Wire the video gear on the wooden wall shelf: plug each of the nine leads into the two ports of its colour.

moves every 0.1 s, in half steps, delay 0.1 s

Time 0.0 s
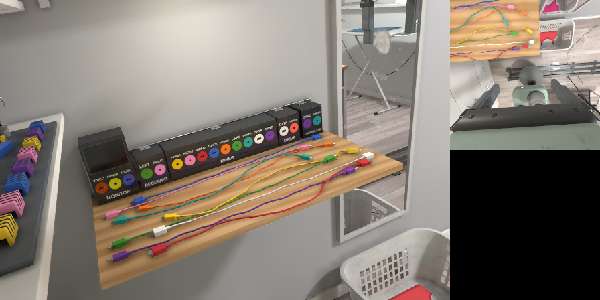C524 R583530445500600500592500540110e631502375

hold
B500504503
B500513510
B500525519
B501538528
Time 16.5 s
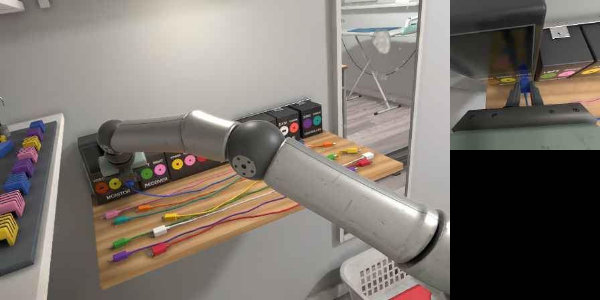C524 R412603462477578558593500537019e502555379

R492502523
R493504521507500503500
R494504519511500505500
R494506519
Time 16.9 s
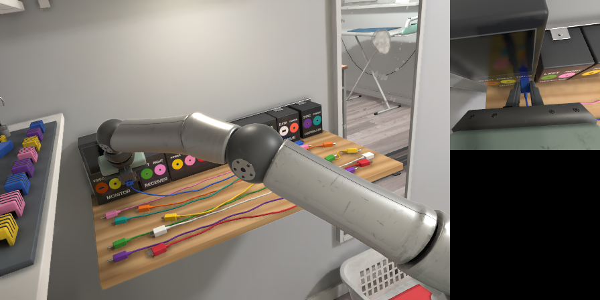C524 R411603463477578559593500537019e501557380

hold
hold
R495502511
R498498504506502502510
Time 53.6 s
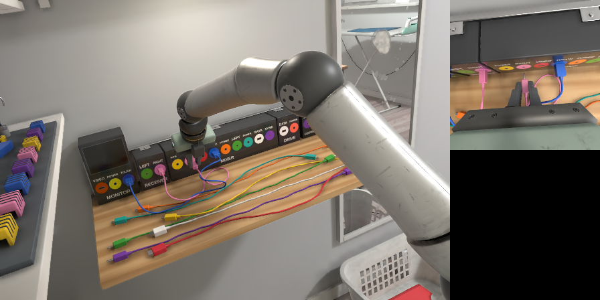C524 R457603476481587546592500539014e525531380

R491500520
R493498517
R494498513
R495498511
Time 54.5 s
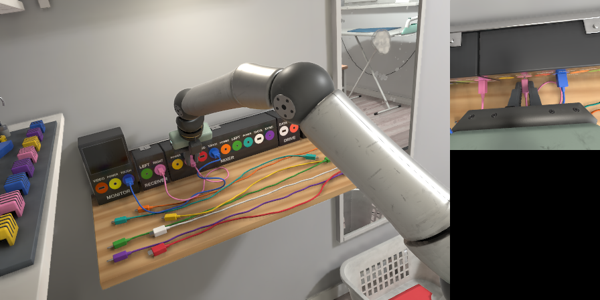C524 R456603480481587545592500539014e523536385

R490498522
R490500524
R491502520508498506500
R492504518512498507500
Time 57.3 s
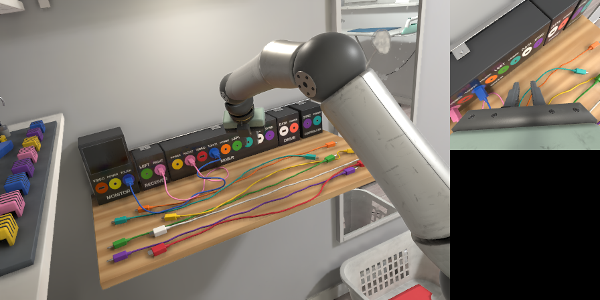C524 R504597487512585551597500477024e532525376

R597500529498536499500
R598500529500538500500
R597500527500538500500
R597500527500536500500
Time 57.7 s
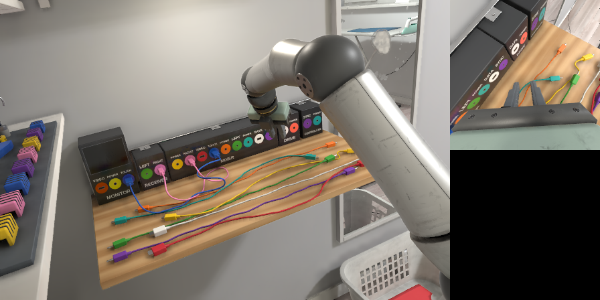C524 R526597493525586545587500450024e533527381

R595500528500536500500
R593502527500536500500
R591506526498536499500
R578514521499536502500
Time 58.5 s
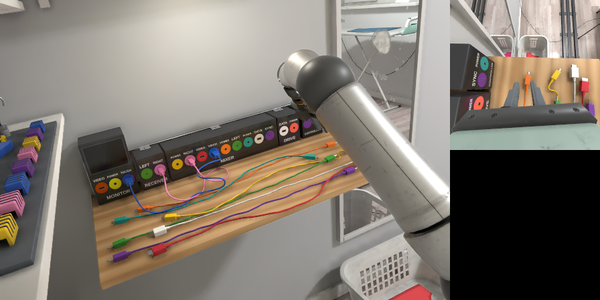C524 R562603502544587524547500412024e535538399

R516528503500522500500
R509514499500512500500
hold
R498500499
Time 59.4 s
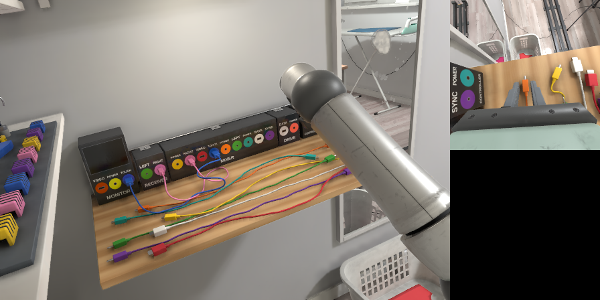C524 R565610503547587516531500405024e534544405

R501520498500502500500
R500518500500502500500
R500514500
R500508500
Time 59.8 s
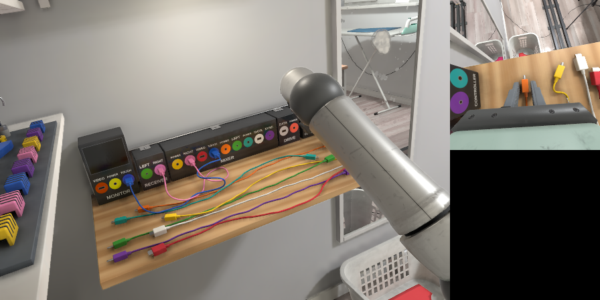C524 R565614503547587515530500404024e533546405

hold
R500500500500500500476
hold
hold
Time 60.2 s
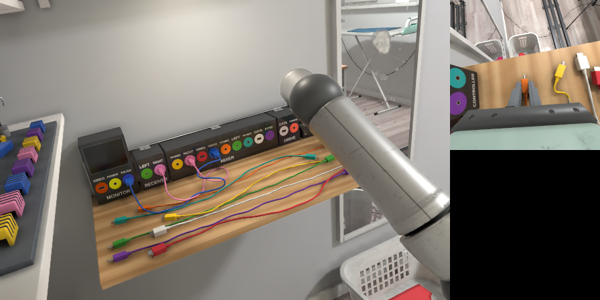C524 R565615503547587515530500404014e533546406

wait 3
R500488500
R498476499500498500500
R498470499500492500500
R496470500500484500500
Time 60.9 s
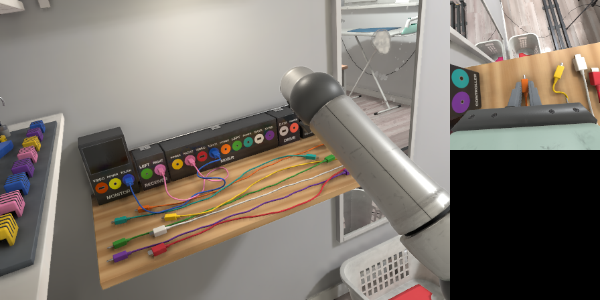C524 R565613503547587515530500405014e534545405

R493472501500476500500
R491476501500468500500
R491480501500466500500
R489480500500466500500
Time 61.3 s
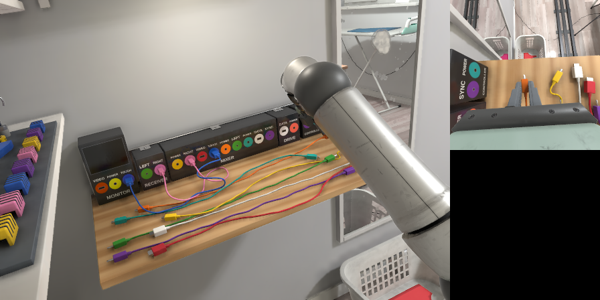C524 R564607503544587523547500412014e535539400

R489480500500464500500
R489480500500464500500
R489482500500464500500
R491482501500464500500
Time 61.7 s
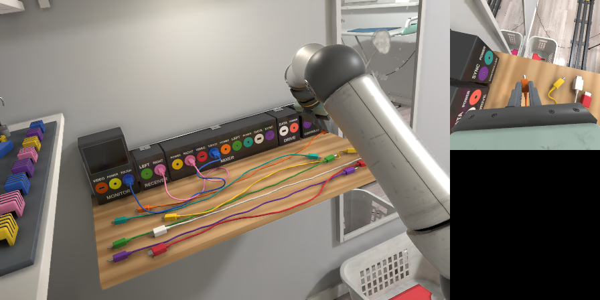C524 R561602503536587534569500427014e539532394

R490482498500466500500
R486486498500466500500
R483490499500464500500
R484494497500464500500
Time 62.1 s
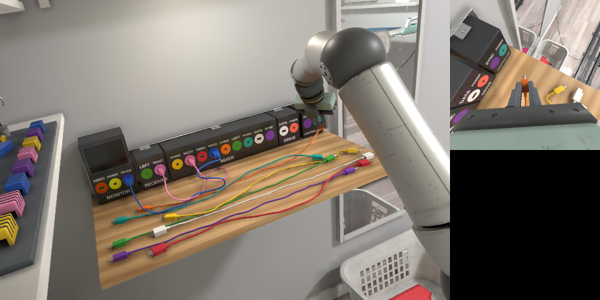C524 R559599503526587543586500448014e545526390

R480498496499464502500
R479502498499466502500
R483504499500466500500
R482506501500464500500
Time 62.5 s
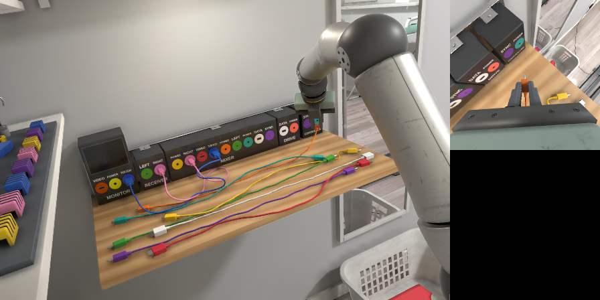C524 R555598502513587548596500474014e552522387

R484508502502464501500
R488510503502464501500
R488510503500464500500
R488512503497464501500
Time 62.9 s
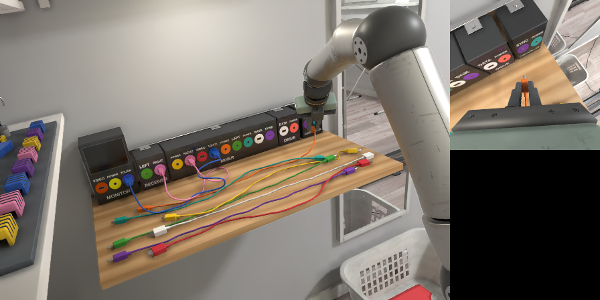C524 R551600503499586551600500501014e558521387

R488512503499464502500
R488510503500466500500
R488510508500470500500
R488508512500476500500
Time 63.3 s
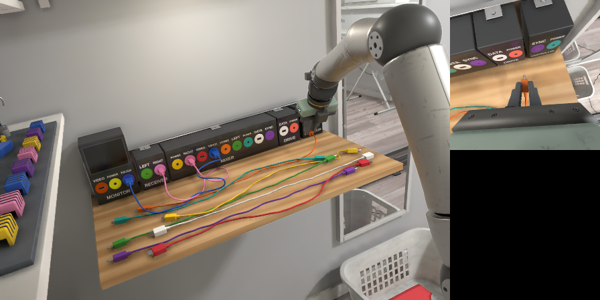C524 R549602503486587548596500528014e565521390

R489506515500486500500
R492502514500494500500
R494500508
hold
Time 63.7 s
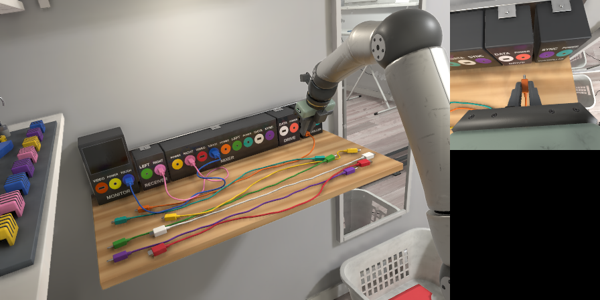C524 R546604506480587546592500539014e567523394

hold
hold
hold
R496500509
R492500518502500501500
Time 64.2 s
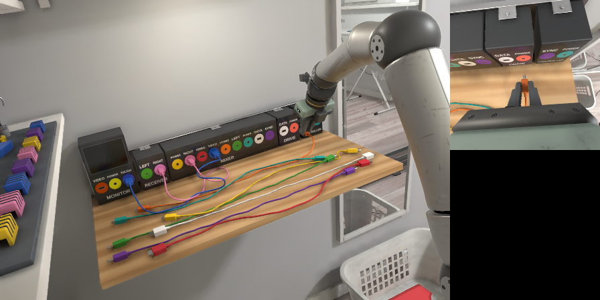C524 R546603507480587546592500539014e567524395

R489502526
R487500529
R487500529
R491500527502500501500
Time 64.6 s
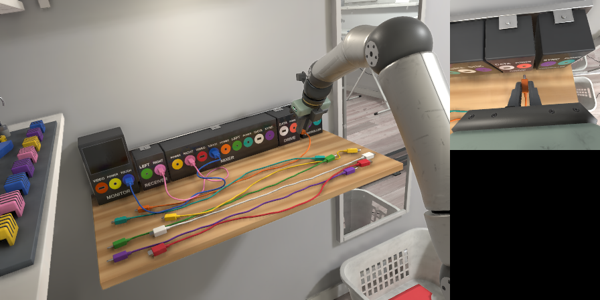C524 R544603512480586546592500539014e566527399

R492498523
R492500518
R494498513
R494498513
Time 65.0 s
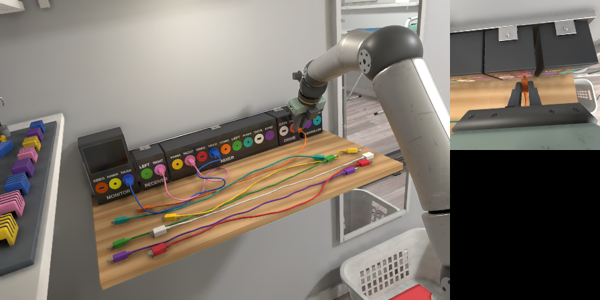C524 R542604516480586546592501539014e565530403

R494498513
hold
hold
R492498514
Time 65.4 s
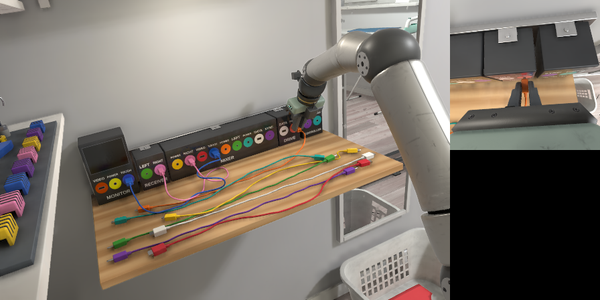C524 R542603517480587545592501539014e564531403

R490498518
R491498520
R491498520506500502500
hold
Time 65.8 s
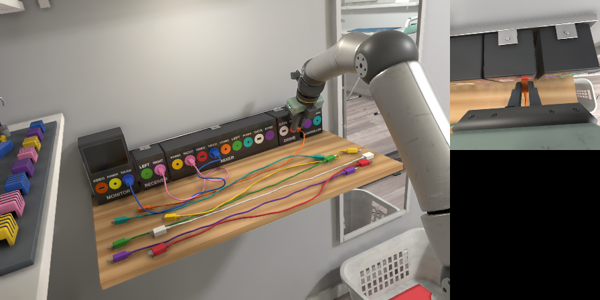C524 R541603518480587545592501539014e564532404

hold
R493500512
R496500505508500501510
hold
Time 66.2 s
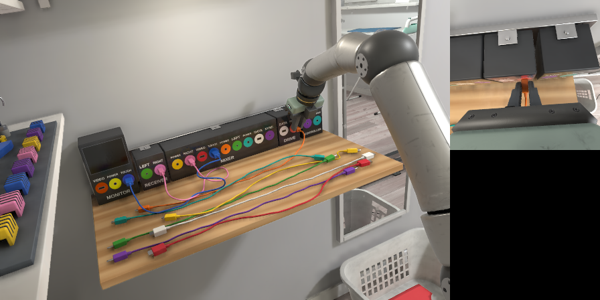C524 R541604518480587546592500539014e564532404

hold
hold
R501498498
R502496494
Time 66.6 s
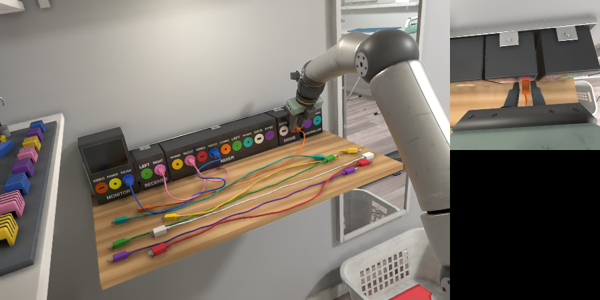C524 R541604519480585548592500539024e564531404

R505490489
R506484481
R505482474498496499500
R494482458498490499500
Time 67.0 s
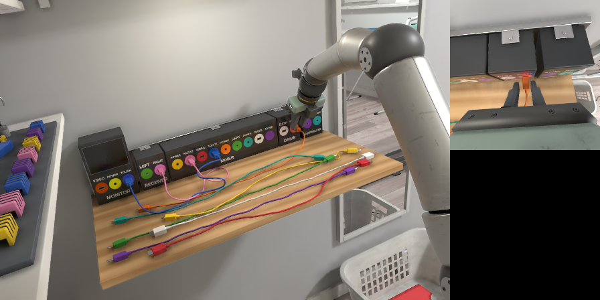C524 R542601515480585548592500540024e565529401

R477482442499486502500
R454484430500480500500
R435492428500474500500
R415496435498472499500
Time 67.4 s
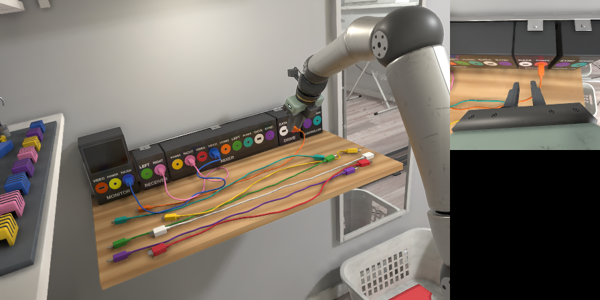C524 R535598502474586545586500551024e566522392

R406498444498472499500
R400500448500472500500
R403500447500474500500
R401500446498474499500
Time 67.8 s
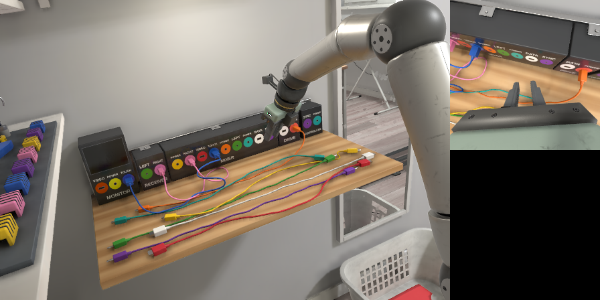C524 R514597490465586538573500568024e564519387

R400500448498472499500
R402500449500472500500
R403500447499472502500
R401500446499474502500
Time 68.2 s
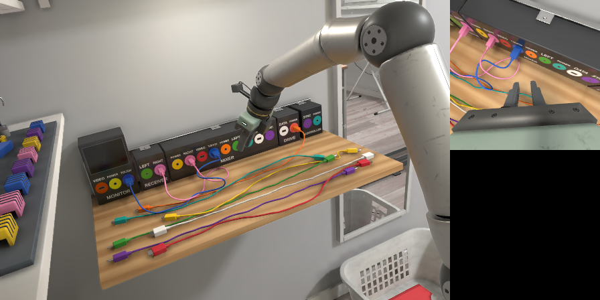C524 R492597478458586530557500582024e559519385

R401500446500474500500
R401500446500472500500
R403500447500472500500
R405500448500474500500
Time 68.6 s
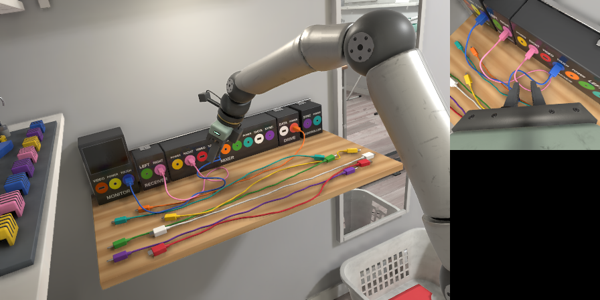C524 R470597466453586520539500592024e553521386

R403498447500474500500
R403500447500472500500
R405502448500472500500
R408504450500474500500
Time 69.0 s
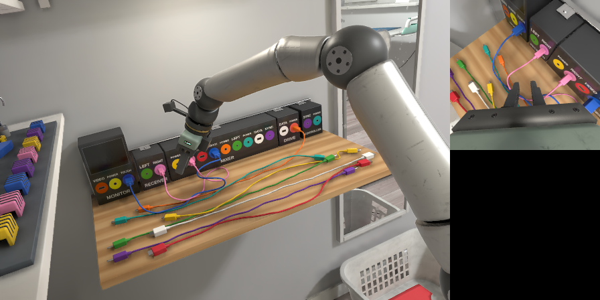C524 R449597454450586510519500598024e545526389

R416512453500474500500
R434526461500472500500
R454536471500474500500
R470536483500478500500
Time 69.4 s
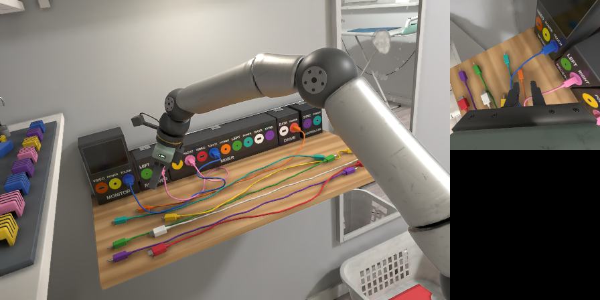C524 R432601445450587499498500600024e535533393

R480530487499484502500
R492518494499492502500
R498504499
R500500500500500500500
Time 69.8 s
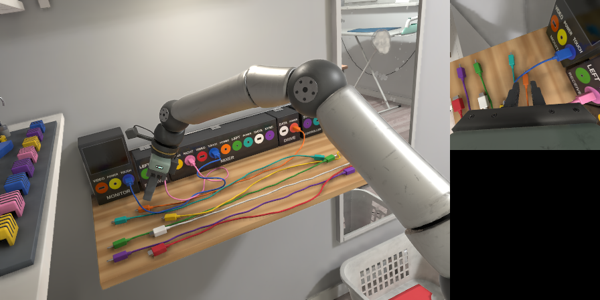C524 R429607443450586494488500599024e531538396

hold
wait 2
R504506502
R506514502
R507522503
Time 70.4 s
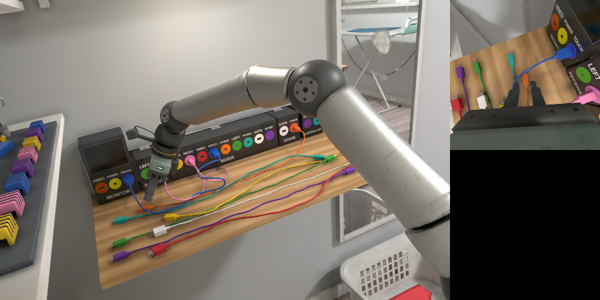C524 R429607443450586494489500599024e532538396

R504530500
R498530499
R487524499
R482514497
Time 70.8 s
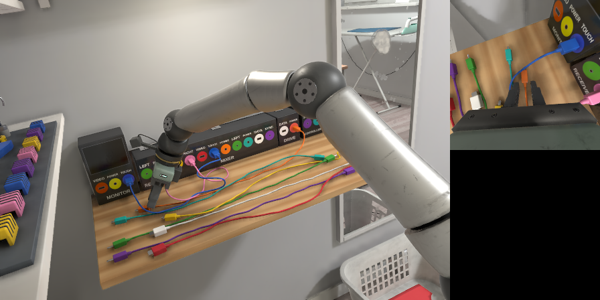C524 R429613443450586494489500599024e532539398

R477506497
R479502498
R484500497
R492500499
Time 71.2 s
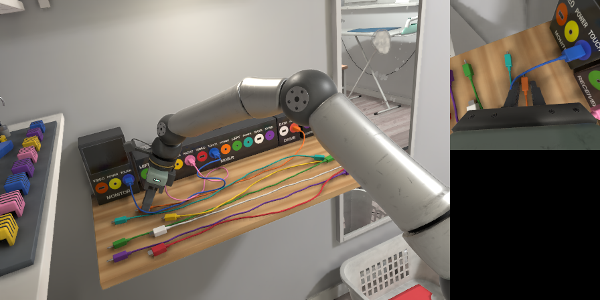C524 R425615442450586494489500599024e528542398

R497500501
hold
R500500500500500500476
hold
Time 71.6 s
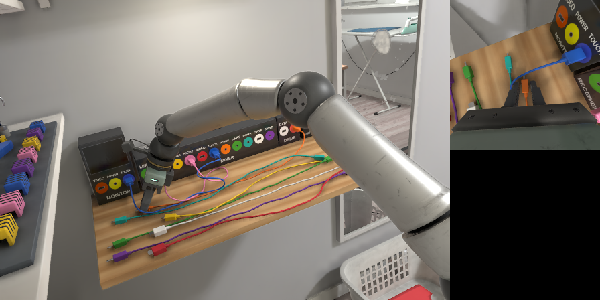C524 R424615442450586494489500599021e527543398

hold
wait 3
R500488500
R504476502500502500500
R510460507500508500500
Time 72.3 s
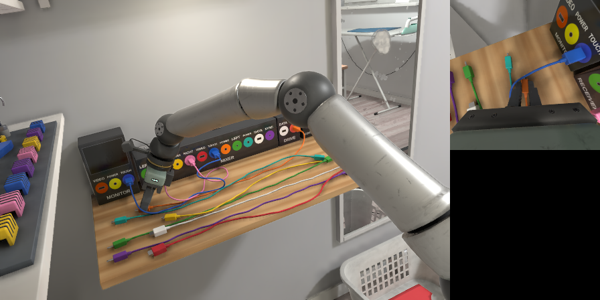C524 R424614442450586494489500599014e527542398

R521450511500516500500
R534446517500526500500
R546448524500532500500
R556460531501534498500
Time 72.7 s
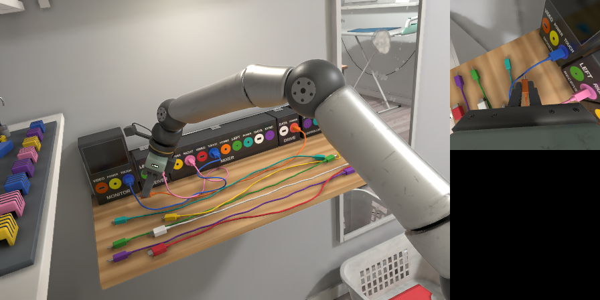C524 R429604445449586500501500600014e531536394

R565474532501536498500
R570488535500536500500
R573496538500536500500
R575502539500536500500
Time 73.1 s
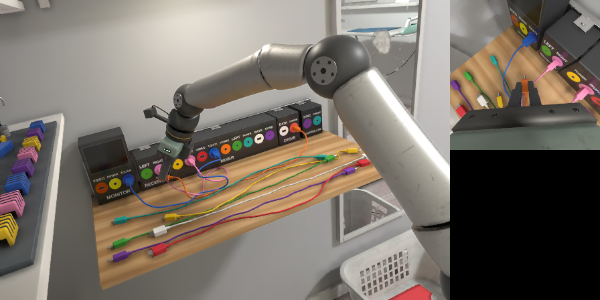C524 R442597452451586514528500596014e539527387

R576502537500536500500
R577500538500536500500
R577500540499536497500
R577500540499536497500
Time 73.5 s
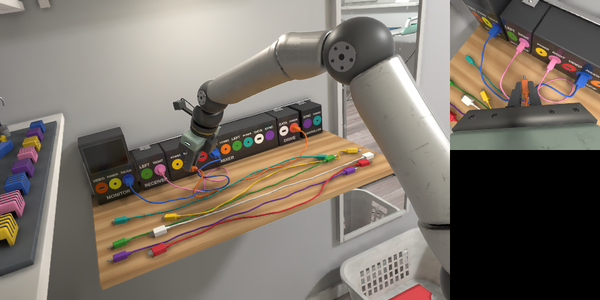C524 R459598460457586527553500585014e545522382

R577500538500536500500
R576500537500534500500
R574502536500534500500
R562510538500536500500
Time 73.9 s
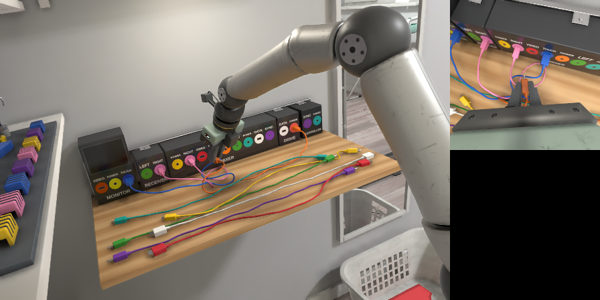C524 R476598469466586537574501567014e548519378

R550516537501536498500
R530524537501530498500
R514522534500524500500
R503516528500514500500
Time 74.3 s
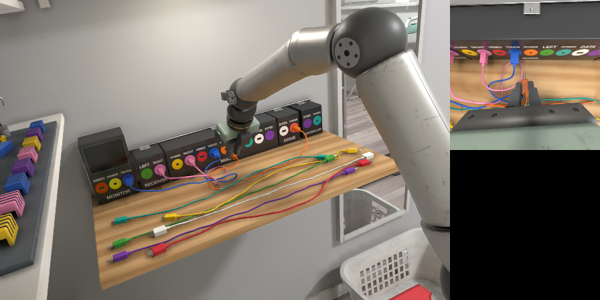C524 R487601477477586544589500546014e546520378

R498508521501506498500
R497502512
hold
hold
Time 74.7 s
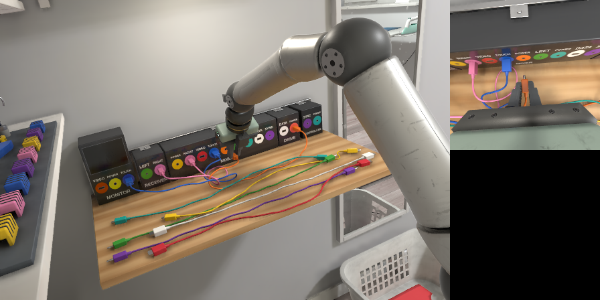C524 R487603482480587546592500540014e542522381

hold
hold
R497500507
R495500517
R490500528502500501500
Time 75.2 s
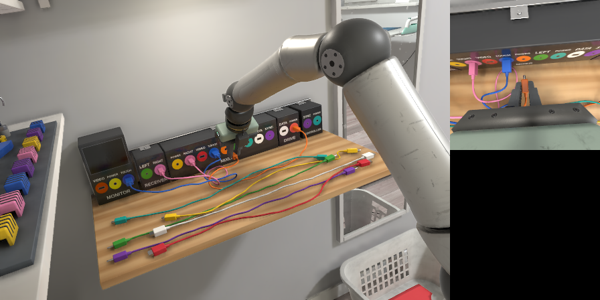C524 R487603482480587546592500540014e542523382

R488500532
R487500531
R488500528502500501500
R491500522
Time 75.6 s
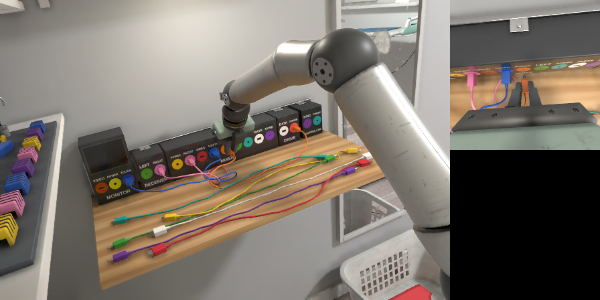C524 R485603489480586546592500540014e540526386

R493498517
R494500515
R494500515
hold
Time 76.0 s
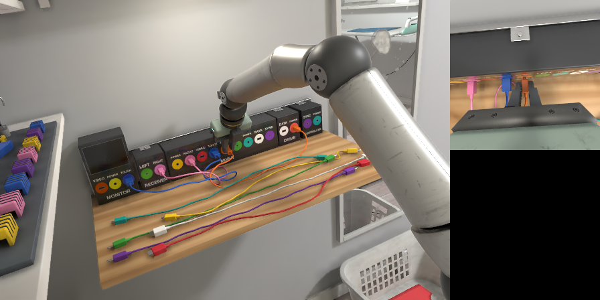C524 R483603492480586546592500540014e538529389

hold
R493500517
R491500520505500504500
R491502522
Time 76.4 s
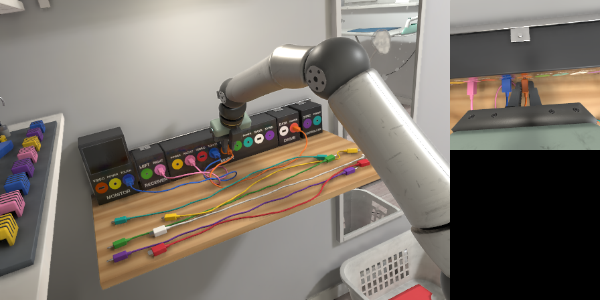C524 R483603492481587546592500540014e538529390

R493502521506500502500
R493504521509500504500
R491504520511500505500
hold
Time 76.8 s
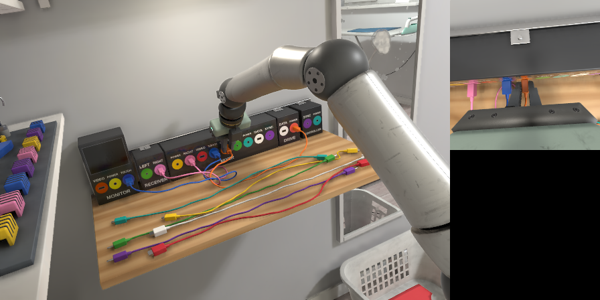C524 R483603493480586546592500540014e538530390

hold
R494502513
R496500505507500503510
R497500503
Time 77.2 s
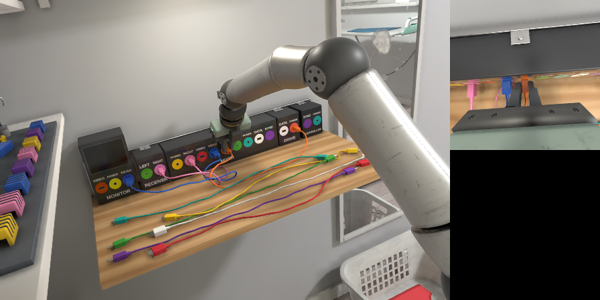C524 R483603493479585548592500539014e538529390

hold
hold
R501496498
R503492493
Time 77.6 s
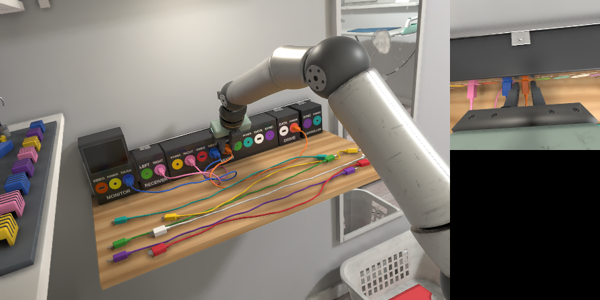C524 R482603494478584550592500539024e538529389

R508486486
R513482480500506500500
R520480478500512500500
R529484484498522499500
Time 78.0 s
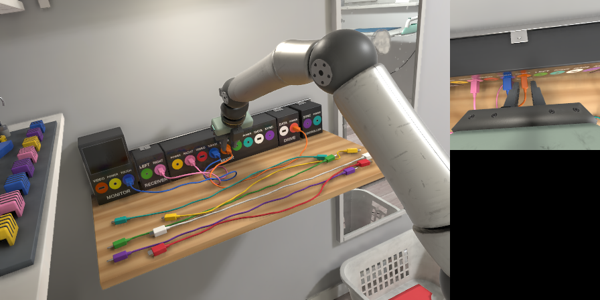C524 R484600490480584551593500537024e539526386

R535488489498530499500
R539494491498536499500e478496471
R540494493500538500510
R541496496500538500500
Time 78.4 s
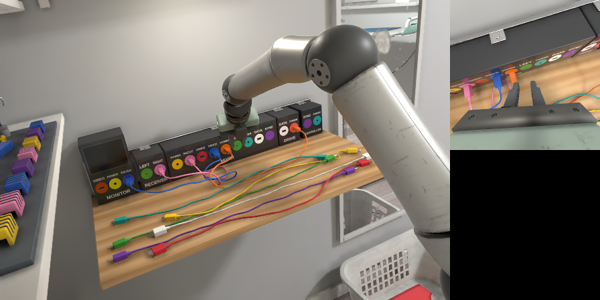C524 R493597488492584553599501514024e537524379

R545500497498538499500
R546500498498538499500
R546500498500538500500
R546500498500538500500
